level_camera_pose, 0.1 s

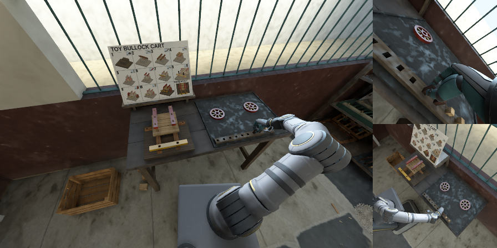R 442 628 486, -1 100 0, -24 0 97, 1, tips 13 29 104, 14 48 106, 5 37 58. Base. Camera 1448, 0 76 65, 100 0 0
R611657371499600500476500597001t500500500i500500500m500500500 B500500500

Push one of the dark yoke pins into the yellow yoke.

R611653372499600500476500597000t502515495i502486494m500500498
